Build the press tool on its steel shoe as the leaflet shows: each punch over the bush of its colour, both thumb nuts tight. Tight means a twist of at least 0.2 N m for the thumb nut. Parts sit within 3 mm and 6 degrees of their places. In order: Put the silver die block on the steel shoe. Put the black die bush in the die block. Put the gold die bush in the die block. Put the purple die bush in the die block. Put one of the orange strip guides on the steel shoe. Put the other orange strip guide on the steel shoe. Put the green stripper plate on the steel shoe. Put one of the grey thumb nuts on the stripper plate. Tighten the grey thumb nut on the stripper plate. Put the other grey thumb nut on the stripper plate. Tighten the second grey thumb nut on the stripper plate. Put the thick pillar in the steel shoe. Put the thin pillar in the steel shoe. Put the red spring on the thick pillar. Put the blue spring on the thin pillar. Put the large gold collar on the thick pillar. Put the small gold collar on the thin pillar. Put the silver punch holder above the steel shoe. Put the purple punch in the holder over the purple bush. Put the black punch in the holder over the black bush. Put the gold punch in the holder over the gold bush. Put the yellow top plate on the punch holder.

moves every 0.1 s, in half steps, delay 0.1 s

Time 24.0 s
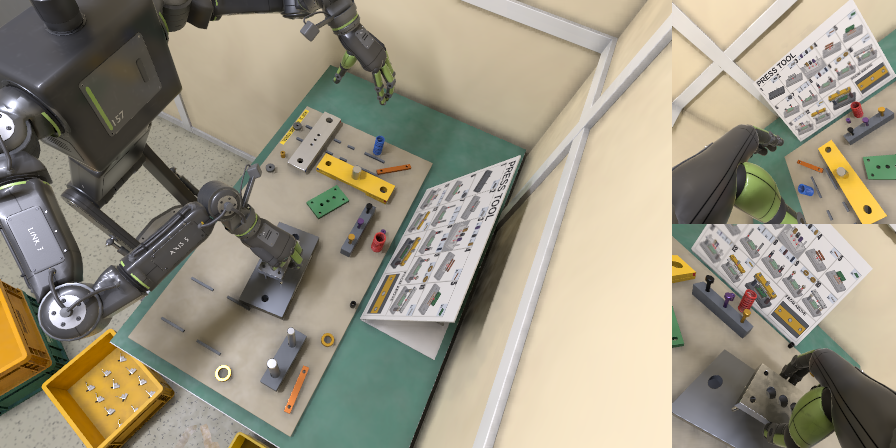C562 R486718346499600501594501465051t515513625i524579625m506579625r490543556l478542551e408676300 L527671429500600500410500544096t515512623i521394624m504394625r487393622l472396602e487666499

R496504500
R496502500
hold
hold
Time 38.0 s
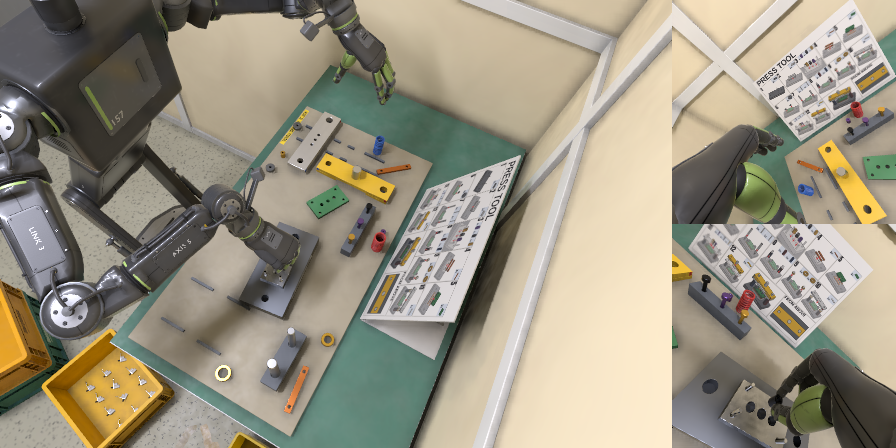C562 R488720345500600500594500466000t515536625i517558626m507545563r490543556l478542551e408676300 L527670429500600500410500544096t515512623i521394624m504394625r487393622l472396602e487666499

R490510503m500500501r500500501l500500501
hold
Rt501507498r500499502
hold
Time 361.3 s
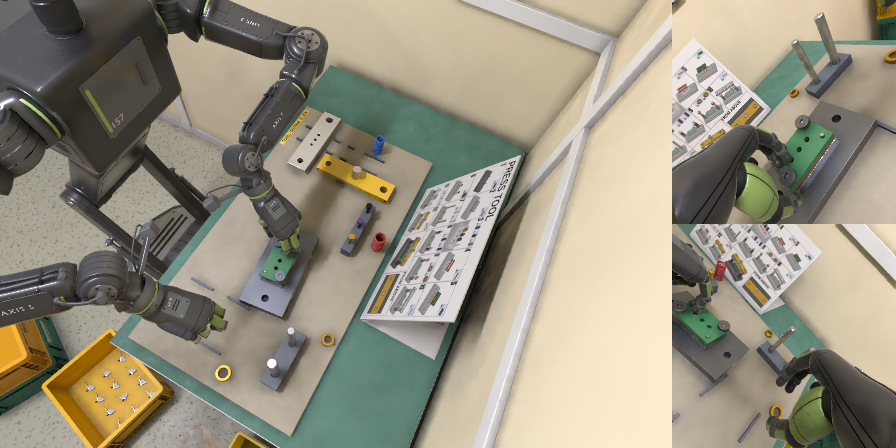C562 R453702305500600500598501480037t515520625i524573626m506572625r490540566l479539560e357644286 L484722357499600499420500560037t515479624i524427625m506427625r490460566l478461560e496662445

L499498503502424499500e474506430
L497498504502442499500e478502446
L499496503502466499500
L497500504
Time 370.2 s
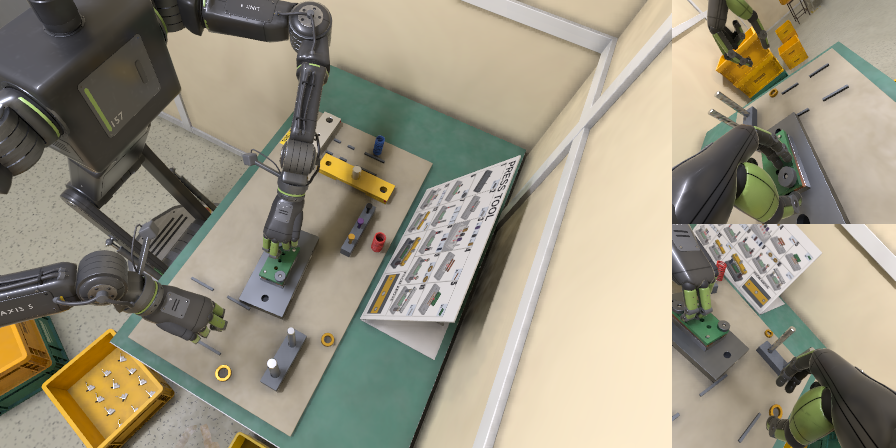C562 R453702305500600500598501480037t515520625i524573626m506572625r490540566l479539560e357643286 L485722357501600500523500597037t515480624i524427625m506427625r490460566l479461560e498650452

L499498503500442500500e500532509
L501496502499434498500
L500496500499424498500
L500496500499414498500
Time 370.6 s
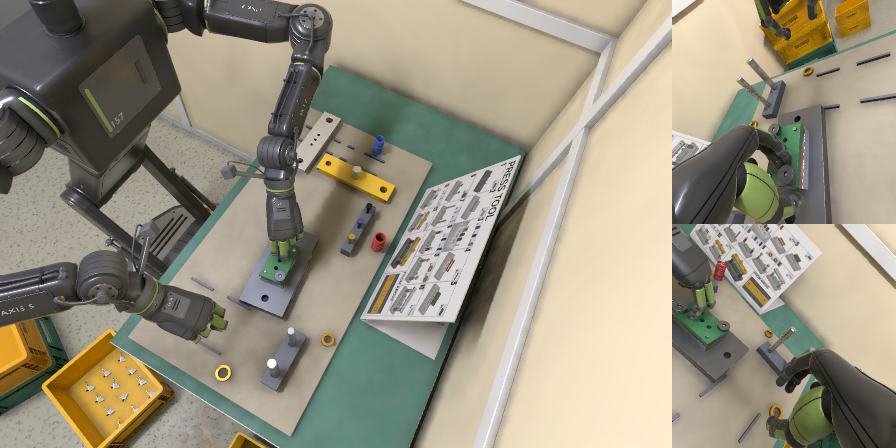C562 R453702305499600500598501480037t515520625i524573626m506572625r490540566l479539560e357643286 L485722357500600501477499597037t515480624i524427625m506427625r490460566l479461560e498655453

L500498500500408500500
L498498501500406500500e482522431
L499498503502406499500e477516422
L499498503501412497500e474518424
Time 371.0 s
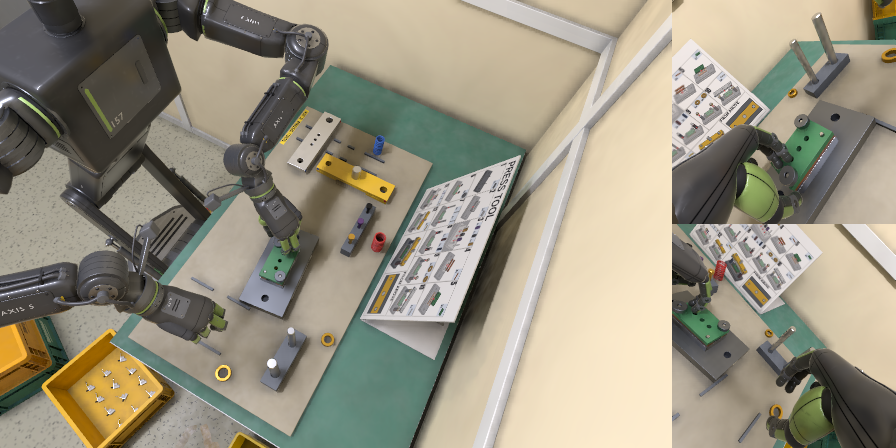C562 R453702305499600500598501480037t515520625i524573626m506572625r490540566l479539560e357643286 L484722357499600500421500562037t515480624i524427625m506427625r490460566l479461560e495661443

L496500502502430499500e474520437
L497498504502452499500e480512459
hold
L499500503500494500500
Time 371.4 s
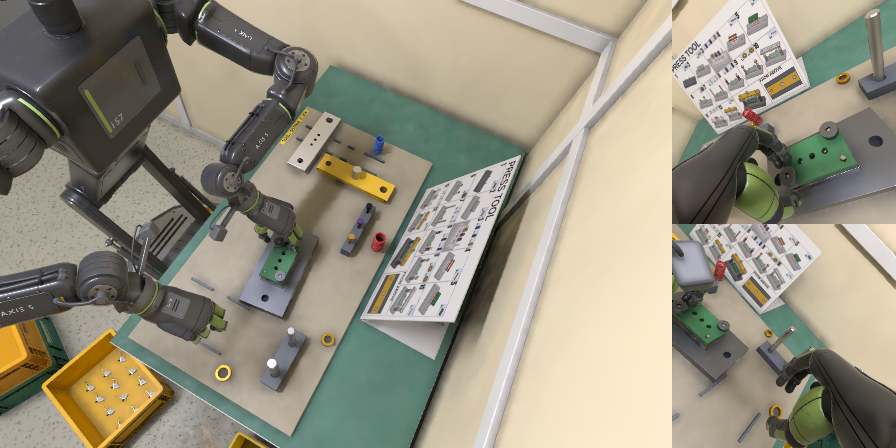C562 R453702305500600500598501480037t515520625i524573626m506572625r490540566l479539560e357643286 L484722357500600500401500514037t515480624i524427625m506427625r490460566l479461560e490664431

L499498503
hold
Lt500496500i500505500m500505500
hold
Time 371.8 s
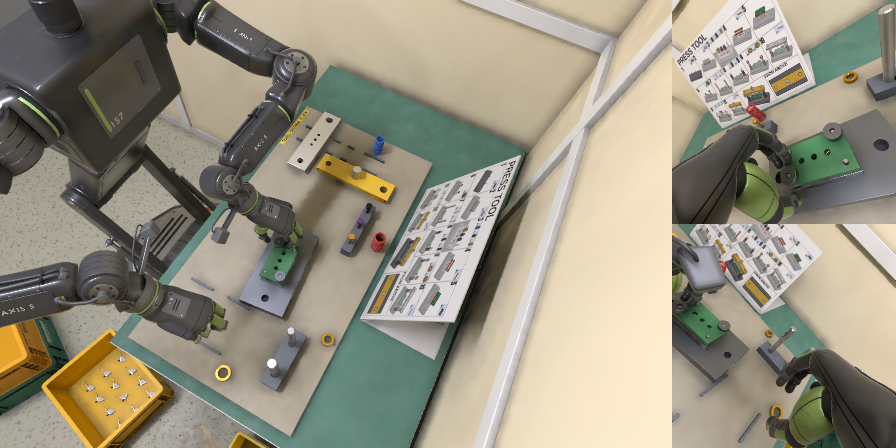C562 R453702305499600500598501480037t515520625i524573626m506572625r490540566l479539560e357643286 L484722357500600500401500511037t515480624i524427625m506427625r490460566l479461560e490664430

L501500502i500505500m500505500
Lt499497501i500505500m500505500
Li500505500m500505500
Lt500496500i500505500m500506500
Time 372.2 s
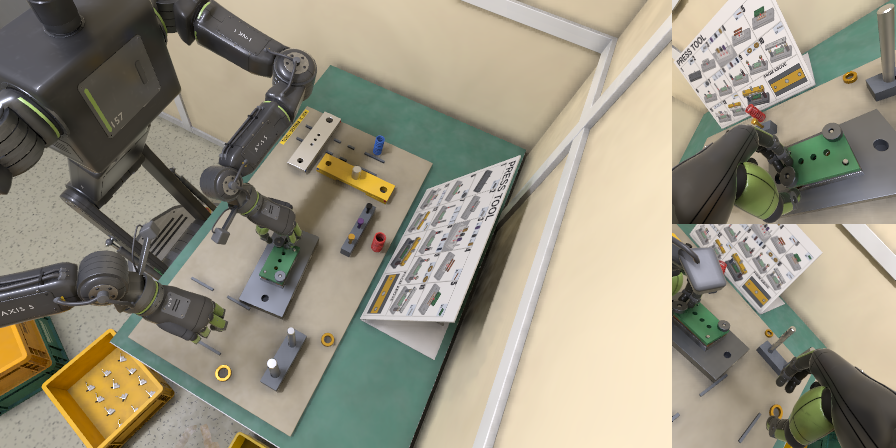C562 R453702305499600500598501480037t515520625i524573626m506572625r490540566l479539560e357643286 L484722357500600500401500511025t515475625i524434625m506434626r490460566l479461560e490664430

Lt500494500i500505500m500506500
Lt500494500i499500500m500501500
L496498502t500496499i499503499m500503499
Lt501486495i499508497m500508496r500500498l500500498
Lt503477491i498514495m499514493r500500497
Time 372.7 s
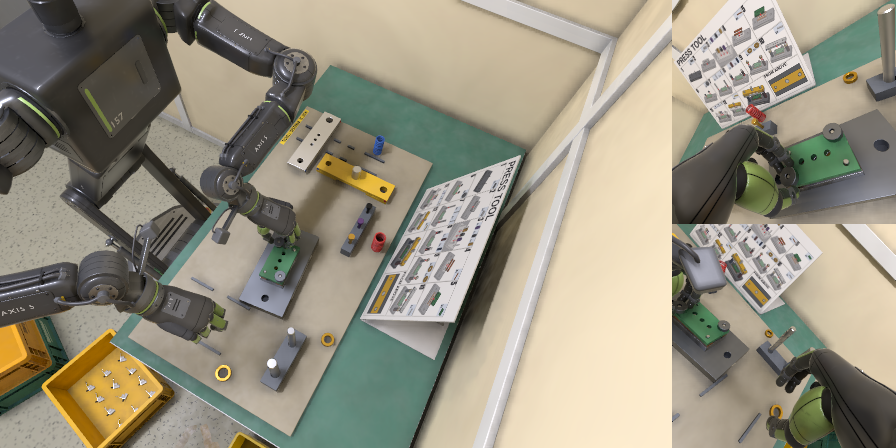C562 R453702305499600500598501480037t515520625i524573626m506572625r490540566l479539560e357643286 L484722357500600500401500511020t515472625i524436626m506437626r490460566l479461560e490664430

Lt503473490i498516495m499515493r500500497l501500497
Lr500500497
Lt504474490r500500497l501500498
Lr500500497l500500498
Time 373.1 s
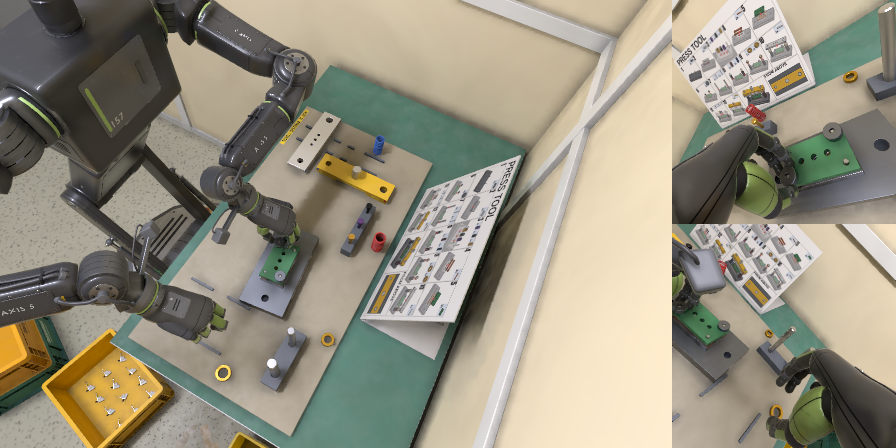C562 R453702305499600500598501480037t515520625i524573626m506572625r490540566l479539560e357643286 L485722357500600500401500511016t514470624i525437626m505440625r490460562l480461556e490664430

Lr500500497l500500498
hold
Li497516494r500499497l500499498
hold
hold
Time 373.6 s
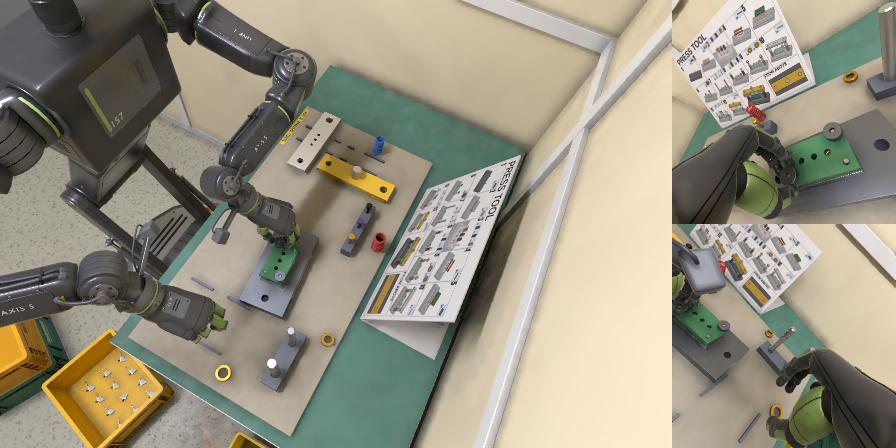C562 R453702305499600500598501480037t515520625i524573626m506572625r490540566l479539560e357643286 L485722357500600500401500511016t514469624i525437626m505440625r490460558l479460553e490664430

L498496501500512500500t504474490i496516494r499499499l500499499
L498496501500524500500
L498496501500534500500
L496498502500544500500r500499499l500499499
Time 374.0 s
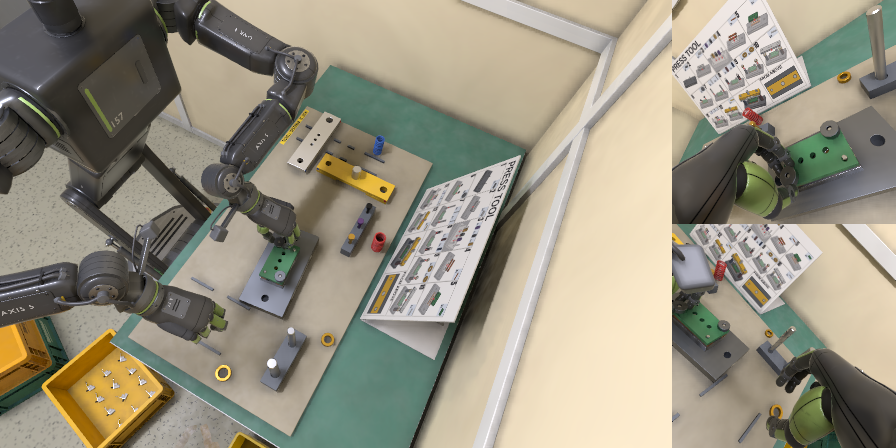C562 R453702305499600500598501480037t515520625i524573626m506572625r490540566l479539560e357643286 L485722357500600500402500519016t514470624i524437626m505440625r490458557l479459552e491664432

L497498504498550501500
L497498504498550501500e517482539
L496498502500550500500e513482536
Re502504499 L496498502501548502500
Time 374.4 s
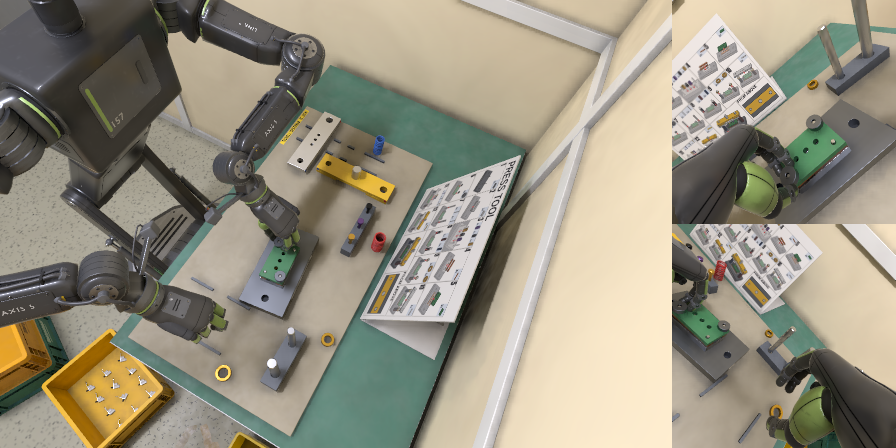C562 R453702305499600500598501480037t515520625i524573626m506572625r490540566l479539560e357644286 L485722357500600500415500552015t515470624i524437626m505440625r490458556l478458551e494661440

L495498503501548502500t503477492m501510496r500499500
L495498503498550501500t504474490i497517494m501511495
L495498503498550501500
L495496503500550500500e506482526
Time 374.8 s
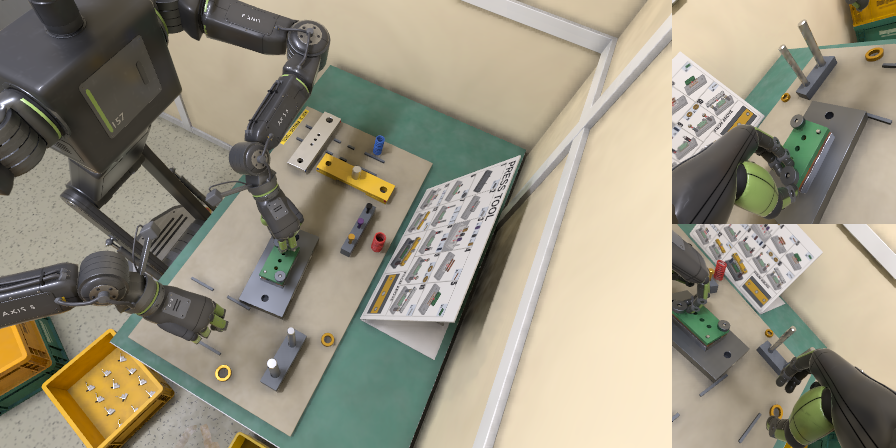C562 R453702305499600500598501480037t515520625i524573626m506572625r490540566l479539560e357644286 L485722357500600500439500579016t515470624i524437626m506440625r490457556l478458551e497659448

L493498504501550502500t503474490e505478520
L493498504499548503500e504480518
L493498504499538503500
L494498505500528500500
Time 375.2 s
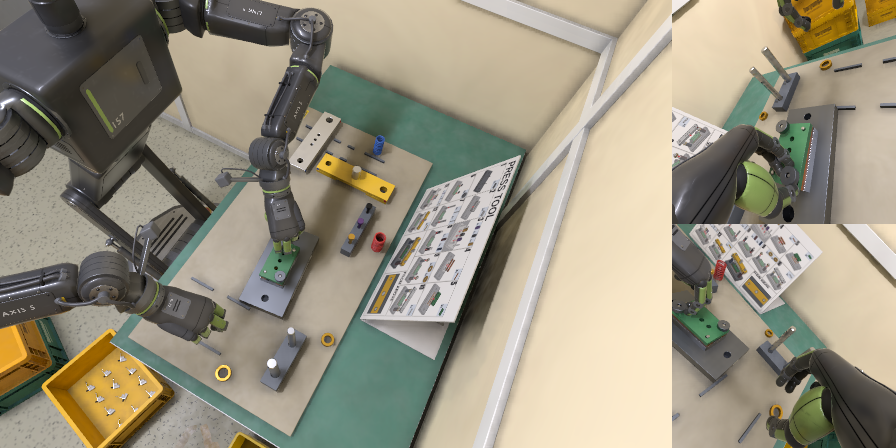C562 R453702305499600500598501480037t515520625i524573626m506572625r490540566l479539560e356644286 L485722357500600500472500596016t515469624i523437626m506439625r490457556l478458551e498655453

L494498505500516500500
hold
hold
Lt503470487i498520492m499515493
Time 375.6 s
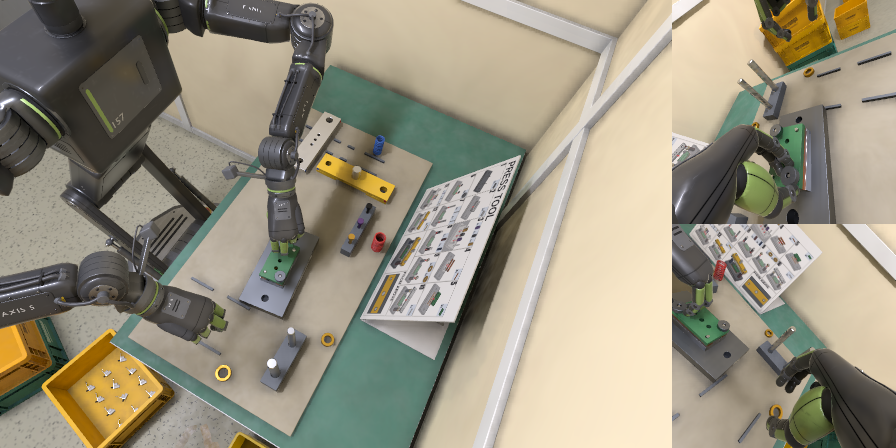C562 R453702305499600500598501480037t515520625i524573626m506572625r490540566l479539560e356644286 L485722357501600500485501599016t516469624i523437626m506439625r490457556l478458551e498654453

Lt504462481i497524489m499519490
L492498506501504502500t504461480i496525489
L491498504501510502500t505461480m498519490
L489498505501516502500t507461480
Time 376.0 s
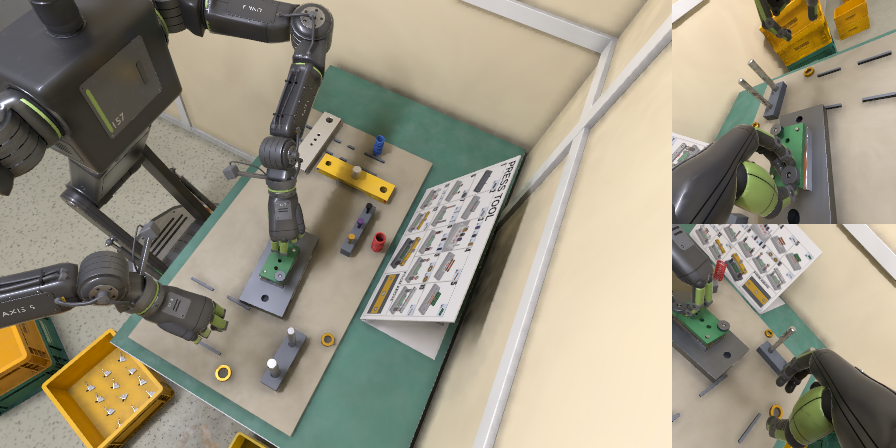C562 R453702305499600500598501480037t515520625i524573626m506572625r490540566l479539560e357644286 L486722357501600499486501599014t514469624i527438625m509440625r490457556l478458551e498654454

L489496505501522502500
L492498506501524502500t511462480m497520489
L492498506501522502500
L489498505501518502500
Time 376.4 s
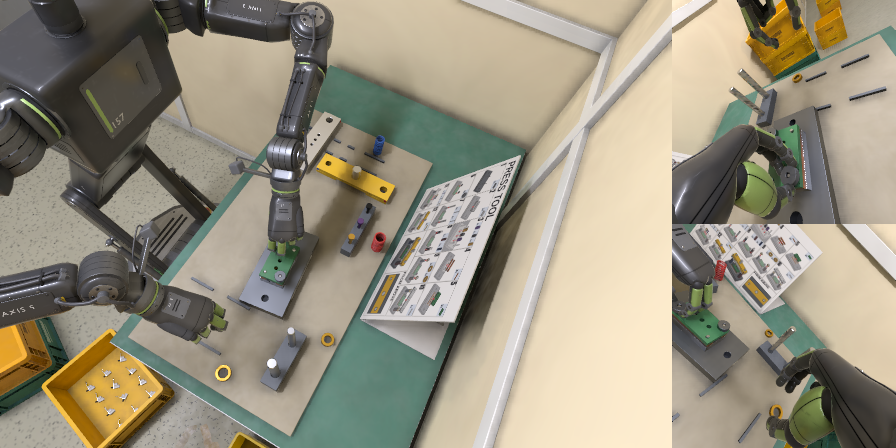C562 R453702305499600500598501480037t515520625i524573626m506572625r490540566l479539560e356644286 L486722357500600499501501600013t512468623i528439625m509439625r490457556l478458551e498653454

L486498507503514501500
L487498509503508501500t511461480i491524489
L488498508501504502500
hold
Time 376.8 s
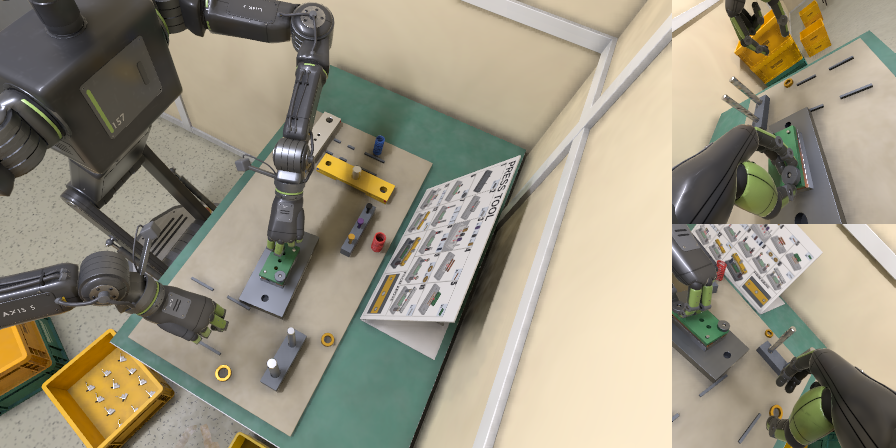C562 R453702305499600500598501480037t515520625i524573626m506572625r490540566l479539560e356644286 L486722356501600499510500599013t513468623i529439625m510440625r490457556l478458551e498653453

Lt512461479
Lt510470487i492520491m496517492
Lt503489497i496506498m498505498
Lt500501500i500499500m500499500
Lt500503500i501497500m501497500
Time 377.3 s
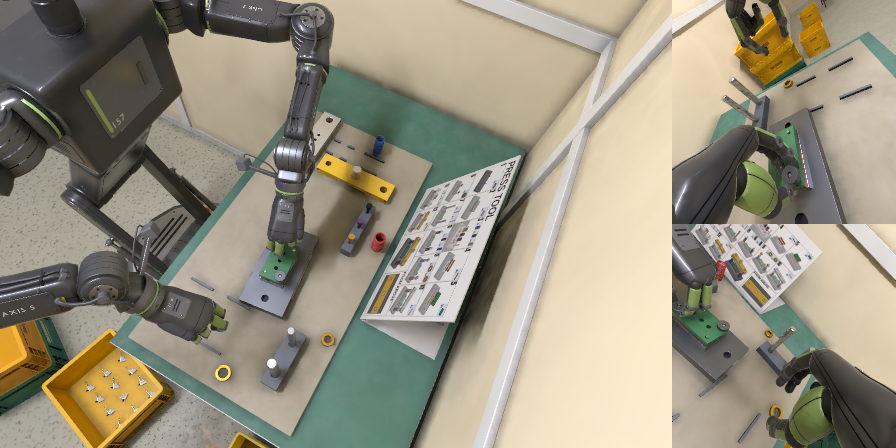C562 R453702305499600500598501480037t515520625i524573626m506572625r490540566l479539560e356644286 L486722356500600499511501599014t513469624i529439625m509439625r490457556l478458551e498653454

Lt501505499i501496499m502496499
Lt502511500i499489499m500490499r500502503l501502502
Li498491500m498491499r500503504l500501503
Lt501504501i497495501m496493500r500500505l500502506
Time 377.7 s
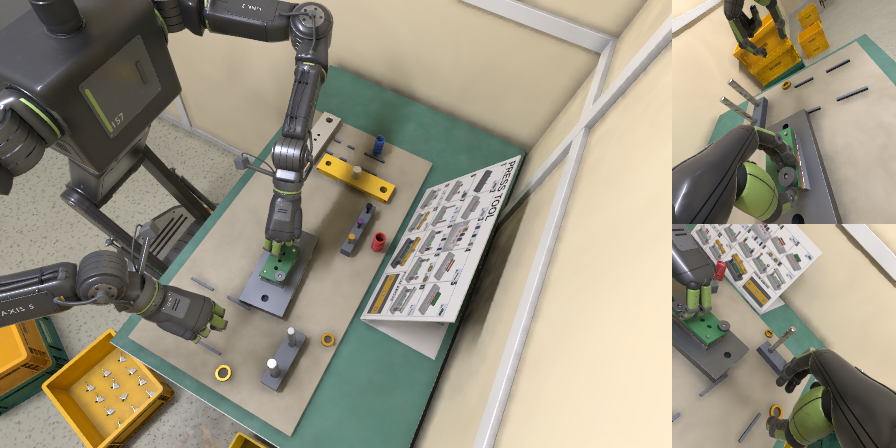C562 R453702305500600500598500480037t515520625i524573626m506572625r490540566l479539560e356644286 L484722357500600499511501599028t513475623i529432625m510432625r490458557l479459551e498653454

L501498502t501500501i496500501m497499501r500501503l500501503
Lm499502500r500500502
Lm500502500r500500502l500500502
Li499500500m500501500r500500502
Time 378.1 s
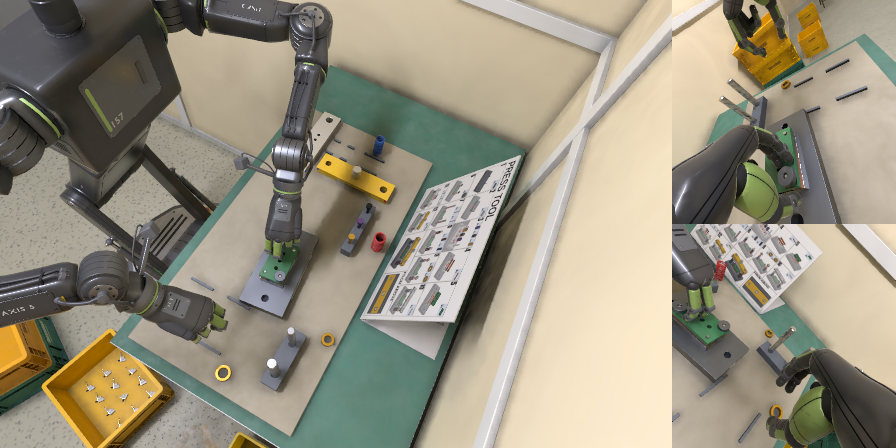C562 R453702305499600500598501480037t515520625i524573626m506572625r490540566l479539560e357644286 L485722357500600500511500599037t515479624i525428626m507426625r490459562l478460556e498653453

Lr500500502
Lt500494500i499506500m500505500r500501503l501500502
hold
Lt500495500i500506500m500505500
Lt500495500i500506500m500505500
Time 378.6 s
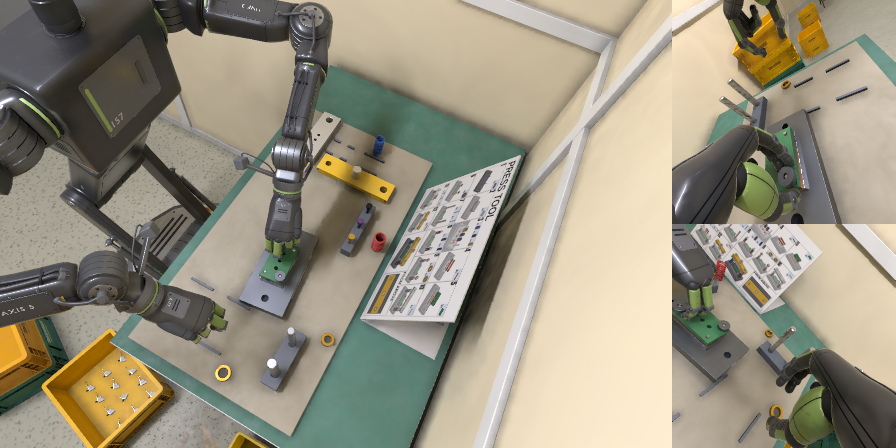C562 R453702305499600500598501480037t515520625i524573626m506572625r490540566l479539560e357644286 L484722357500600500511500599028t515475625i523432626m507431625r490460566l479461559e498653453

Lt500495500i500506500m500505500
Lt500495500i500502500m499500500
Lt500499499i500503499m500501499
Lt501489497i499507498m500506498r500500499l500500499
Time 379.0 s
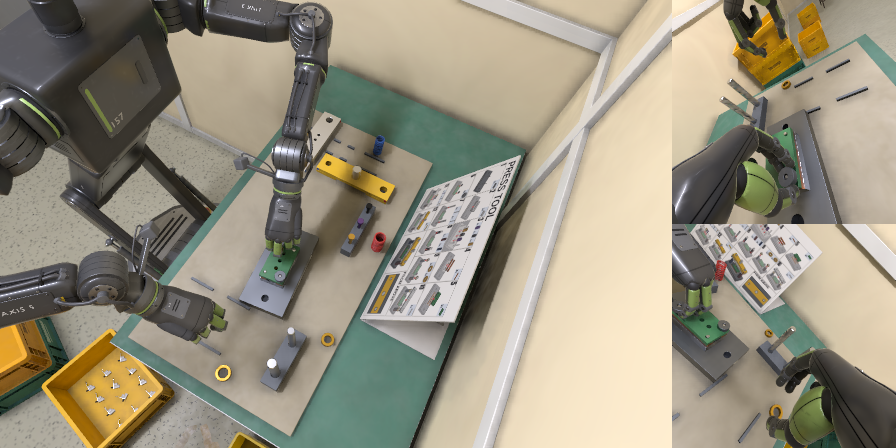C562 R453702305499600500598501480037t515520625i524573626m506572625r490540566l479539560e357644286 L484722357500600500511500599020t515471625i524436626m506434626r490460566l479461560e498653453

Lt502479493i498513496m500512496r500500497l500500497
Lt503473489i497516494m499515494
Lr500500497l500500497
Lt502473489i498516494r500500497
Lr500500497l501499498
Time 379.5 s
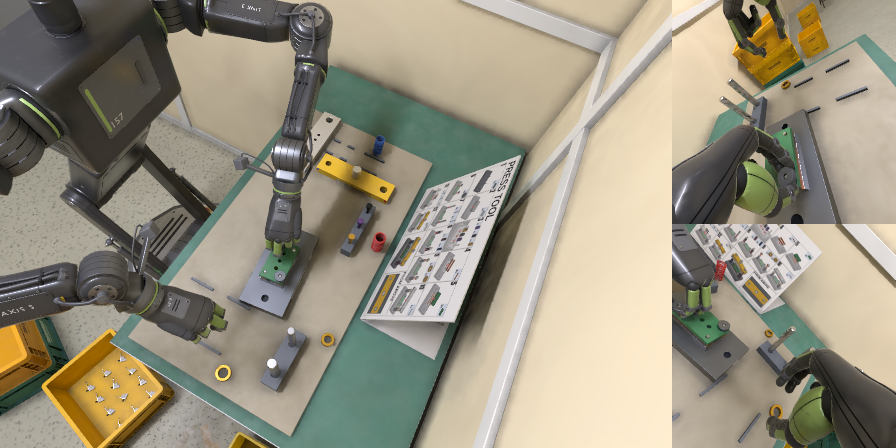C562 R453702305499600500598501480037t515520625i524573626m506572625r490540566l479539560e357644286 L484722357500600500511500599016t515468624i523438626m506435625r490460562l479460556e498653453

Lr500500497l501499498
hold
Lr500499497l500500498
L499498503500504500500
L499498503500510500500
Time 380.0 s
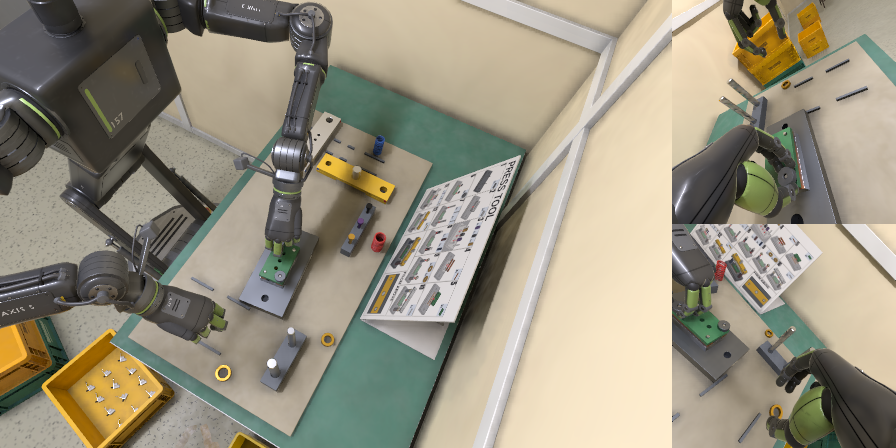C562 R453702305499600500598501480037t515520625i524573626m506572625r490540566l479539560e357644286 L484722357500600500511500599016t515468624i525438625m506435625r491460559l479459553e498653453

L499498503500516500500r499499499l500499499
L499498503500520500500
L499498503500520500500
L499498503500520500500t501474490i496514495m500514494r500499499l500499499e499506494
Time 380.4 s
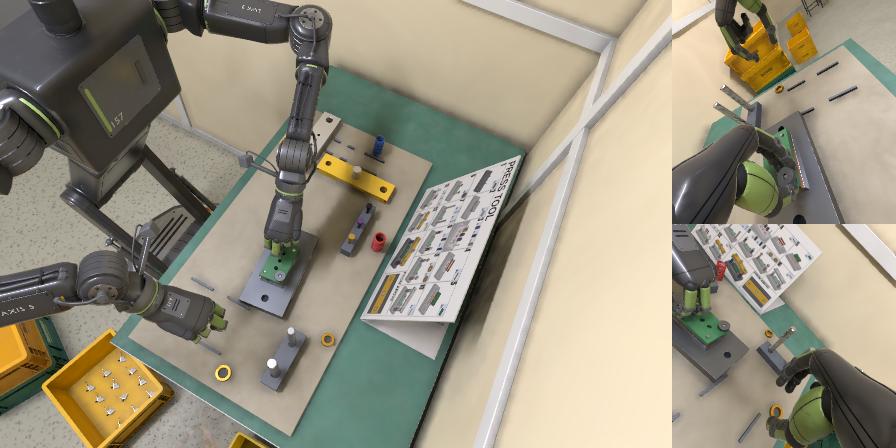C562 R453702305499600500598501480037t515520625i524573626m506572625r490540566l479539560e357644286 L484722357500600500522500598015t516468624i525439625m506436625r490459557l479459552e498655453

L499498503500518500500
L499496503500512500500
L500498504500506500500
hold
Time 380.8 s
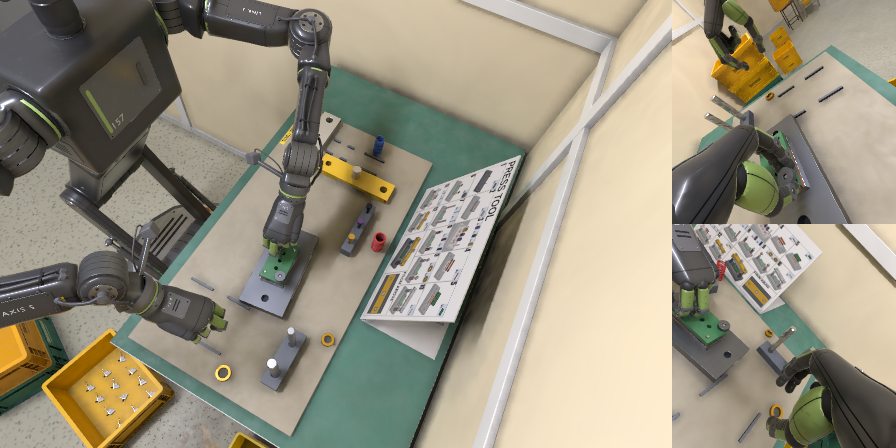C562 R453702305499600500598501480037t515520625i524573626m506572625r490540566l479539560e357645286 L484722357500600500534500594015t518468624i524439625m506436625r490458556l478458551e498656452

Lt498474490r500499500
hold
Lt497477491i498514495m500512495
L499498503t496481493i498512496m500510496
Lt495484494i498510497m500509497
Lt495486495m500508497
Lt494487496i498509498m500507498
Lt494488496i498508497
Lm500506498
Lt494488497i498507498
Lt494489497
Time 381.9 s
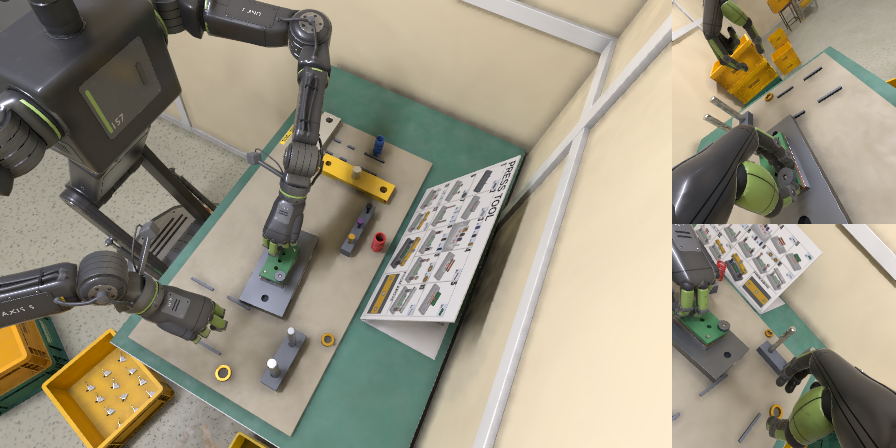C562 R453702305499600500598501480037t515520625i524573626m506572625r490540566l479539560e357645286 L484722357499600500534500594017t517469624i524438626m506436625r490457556l478458551e498656452

hold
hold
L502496504
L502494504
L502494504
L500492504
L500490504
hold
L501488502
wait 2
Lt496493497i499506498m500505498
Lt499498499i500502499m500502499
Lt500501500i500499500m500499500
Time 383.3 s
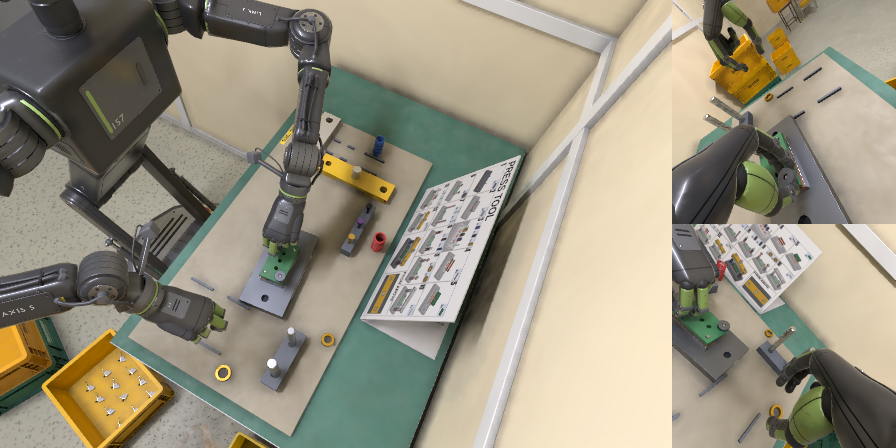C562 R453702305499600500598501480037t515520625i524573626m506572625r490540566l479539560e357645286 L484722357499600501534500594017t516469624i524438626m506435626r490457556l478458551e498656452

Lt500503500i500497500m500497500
L499494503t500505500i499495500m500495500
Lt499511500i500487499m500489499r500500503l501502502
Lt499509500i500489499m500494499r500501504l500501503
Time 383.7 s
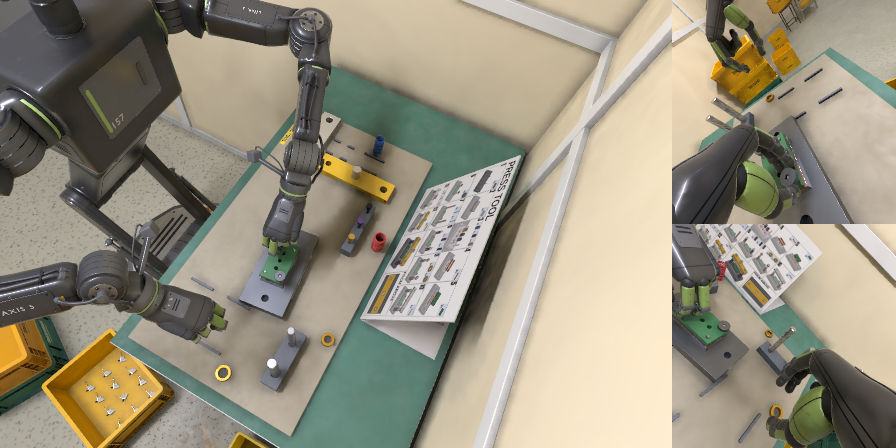C562 R453702305499600500598501480037t515520625i524573626m506572625r490540566l479539560e357645286 L485721357500600500535500594024t516472624i524434626m506431626r490457556l478458551e498656452

Li500494500r500502507l501502505
Lt500501500i499500500l500501503
Li500502500r500499503l501502503
Lr500500502l500501503
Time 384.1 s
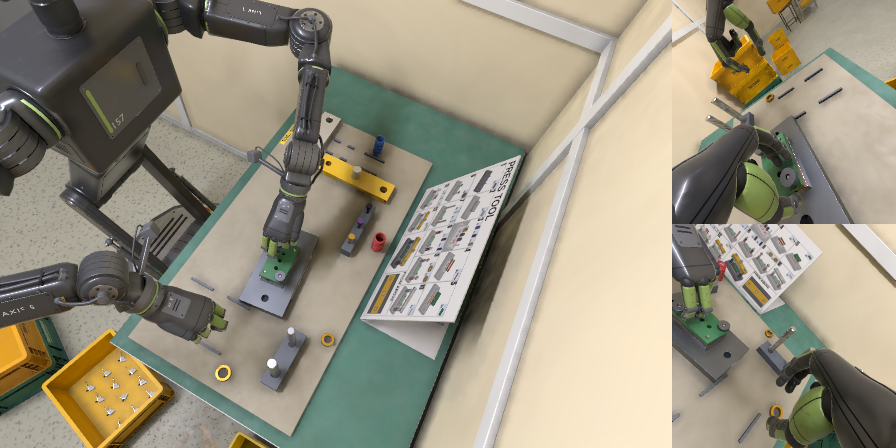C562 R453702305499600500598501480037t515520625i524573626m506572625r490540566l479539560e357645286 L485721357500600500535500594041t515481624i524424626m506425625r490459563l479460556e498656452

hold
hold
R504494500e508488498 L499484503r500501501l500500501
R510490497499498498500 L500468504l500500501
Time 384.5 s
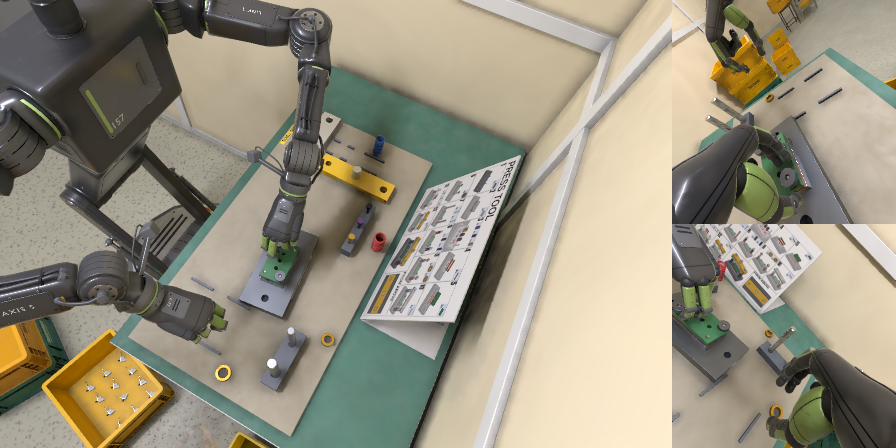C562 R453702305499600500598501480037t515520625i524573626m506572625r490540566l479539560e357645286 L484721357500600500535500594040t515481624i524426625m506425625r490459565l479461558e498656452

R516486492 L502458504499498498500
R521486488 L501460506500496500500
R525482488500498500500 L508456516500490500500
R525484488 L517462530500486500500
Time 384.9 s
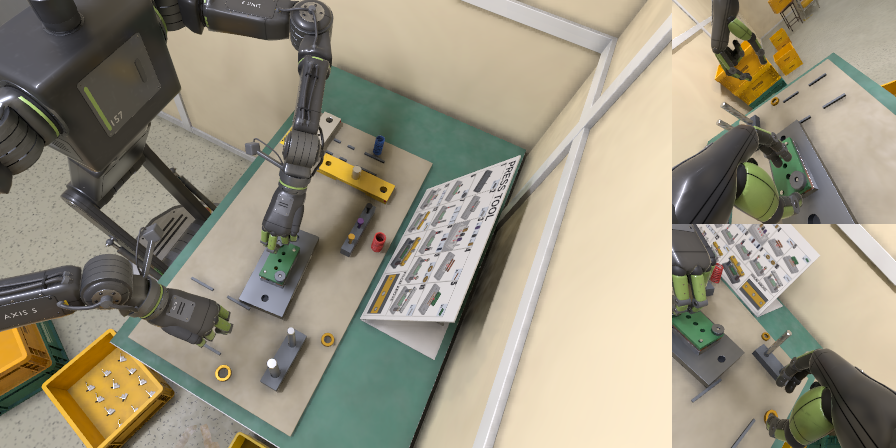C562 R457700302500600500598500481037t515520625i524573626m506572625r490540566l479539560e359643285 L485713357500600500533500594040t515481624i524426625m506425625r490460566l479461559e498651454

R526486489500498500500 L527468542500484500500
R526486489 L534472550500484500500e501478551
R525490488 L535480554500484500500e499482552
R524490486499498498500 L533486553500484500500e497490553
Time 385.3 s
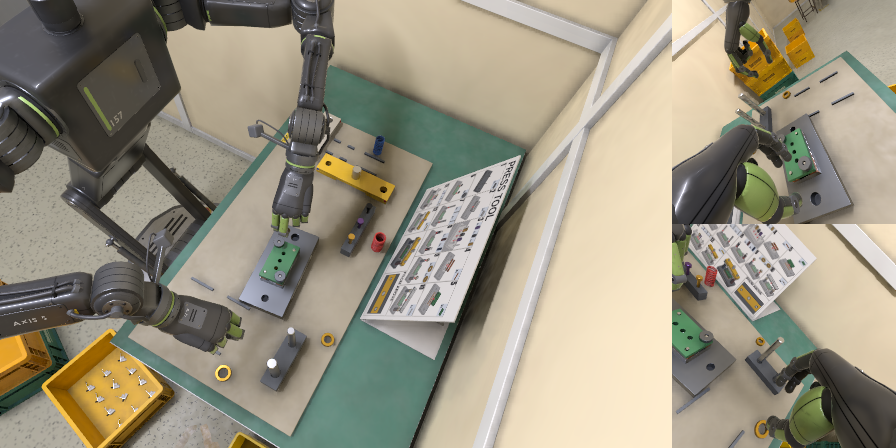C562 R463697299500600501598501482037t515520625i524573626m506572625r490540566l479539560e364641285 L491706365500600500522500598040t515481624i524426625m506425625r490460566l479461559e498646463

R525494488 L531492549500484500500e495494545
R525496488498498501500e527494500 L530496543500484500500
R523498488e530490501 L529500541500484500500
R526494489499498498500 L529496541500482500500
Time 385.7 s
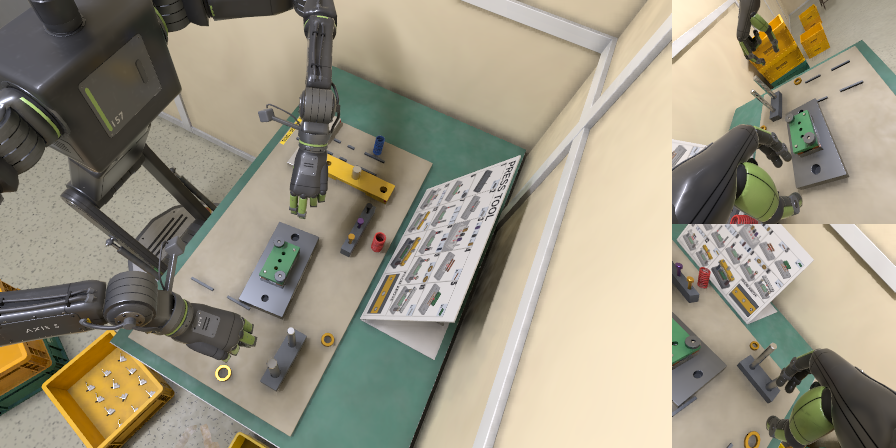C562 R468697296499600500599501484037t515520625i524573626m506572625r490540566l479539560e370640285 L498705376500600500510500600040t515481624i524426625m506425625r490460566l479461559e497644474

R525500488 L531500545500484500500
R526498485500498500500 L531498545500484500500
R525498488 L530498543500484500500
R525500488500498500500 L532498542500484500500
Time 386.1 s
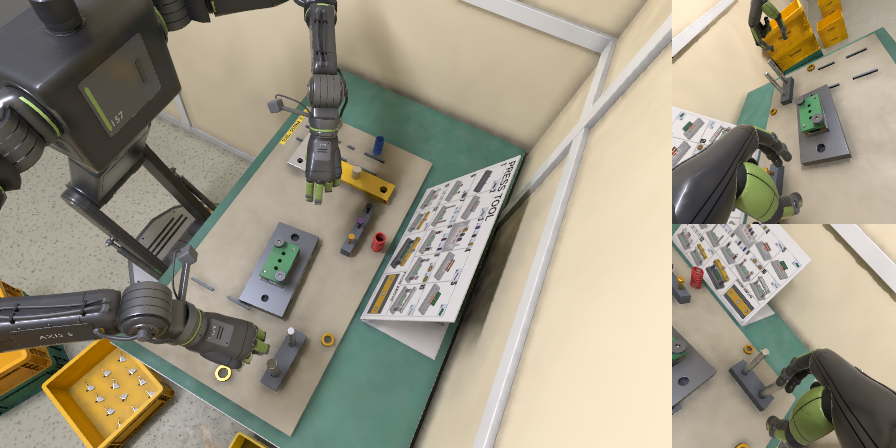C562 R474697293499600500599501485037t515520625i524573626m506572625r490540566l479539560e375639285 L505704385500600500497500600040t515481624i524426625m506425625r490460566l479461559e496643483

R525500488 L533500544500484500500
R527502487499498498500 L533500544500484500500
R527504487499498498500 L534500546502484499500
R525506488500498500500 L536500545502484499500e489496528
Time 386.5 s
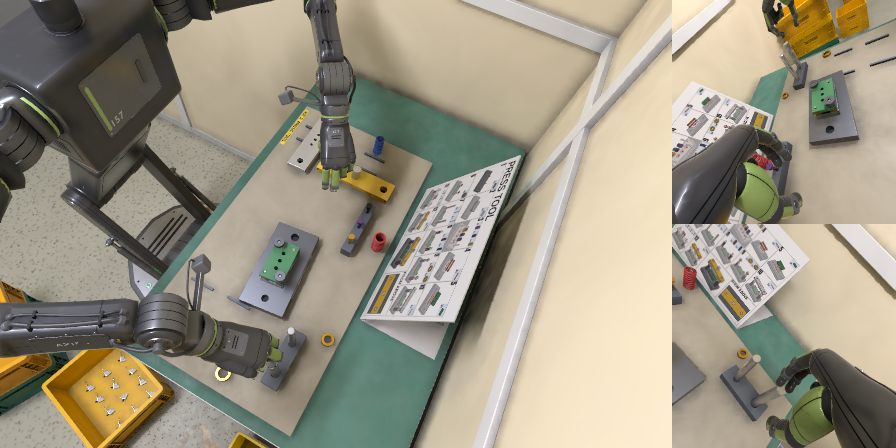C562 R480697289500600500599500487037t515520625i524573626m506572625r490540566l479539560e381639286 L512705394500600499485501599040t515481624i524426625m506425625r490460566l479461559e493644491

R523506489 L536498545500484500500e488496526
R524506490499498498500 L533498544500484500500e488498526
R518508491 L525500537500486500500
R514500493 L517496525500490500500
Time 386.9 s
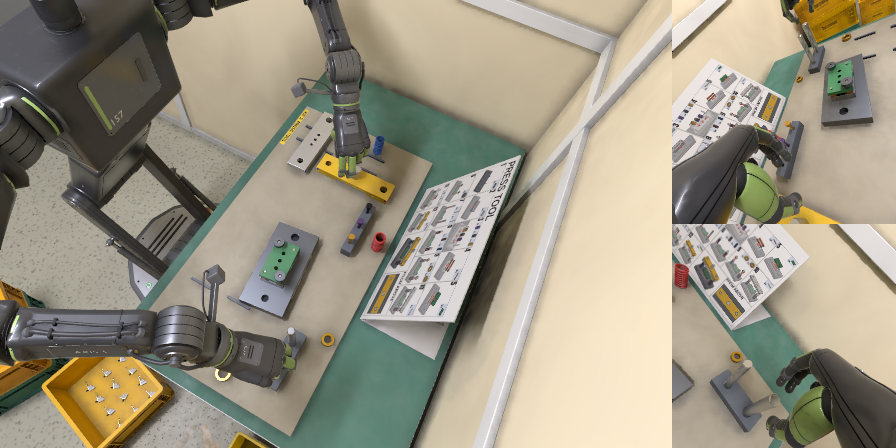C562 R486700286499600500599501488037t515520625i524573626m506572625r490540566l479539560e387640286 L520705404500600500473500596040t515481624i524426625m506425625r490460566l479461559e490644498

R504504496 L507500514
hold
L498498501
hold
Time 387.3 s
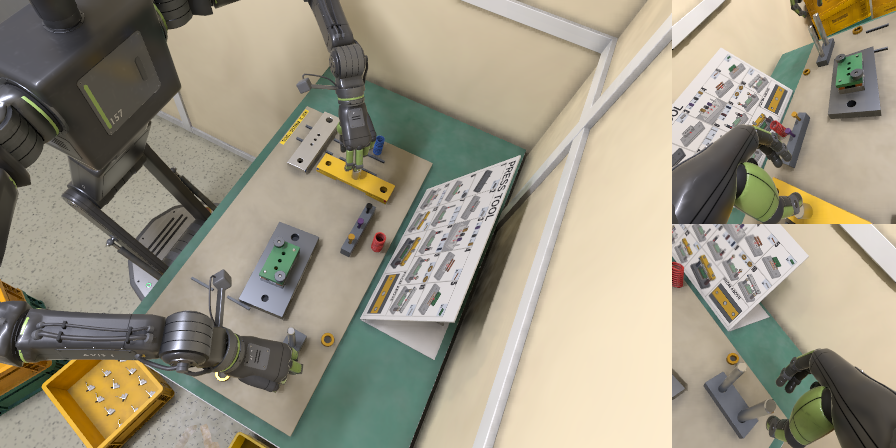C562 R488700285500600500599500489037t515520625i524573626m506572625r490540566l479539560e389640287 L523705407500600500468500595040t515481624i524426625m506425625r490460566l479461559e489644500

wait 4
L497498499
hold
hold
hold
R497496504t500504500i500498500m500499500 L498492501
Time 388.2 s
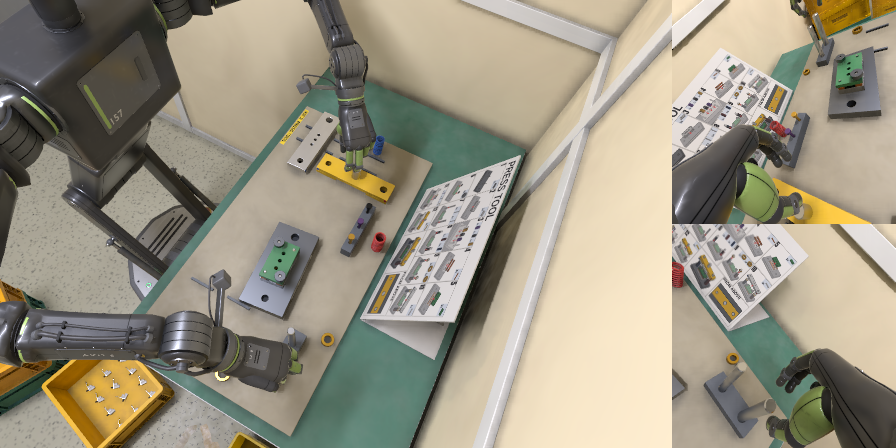C562 R488700285500600500599500488037t515520625i524573626m506572625r490540566l479539560e389640287 L523705407500600500468500595040t515481624i524426625m506425625r490460566l479461559e489644500

R496500504500498500500t501509498i500495499m500497499r500500498l500500498
R495506503t500501500i500499500m500499500r500500499l500501500
R495510503r500500501l500500501
R495510503r500500501l500500501
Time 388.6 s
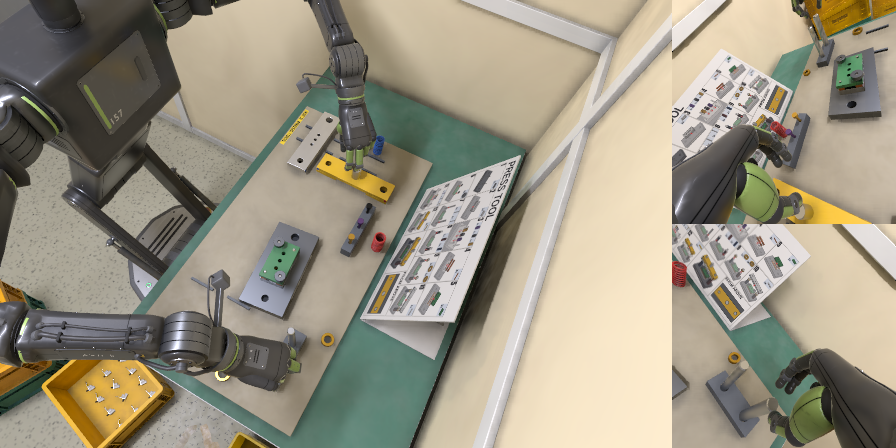C562 R488701285500600500599500489030t515525624i524570625m506571625r490540565l479539559e388641287 L523704407500600500468500595040t515481624i524426625m506425625r490460566l479461559e489644500

R496512502
R498512501
R499510503
R499510503
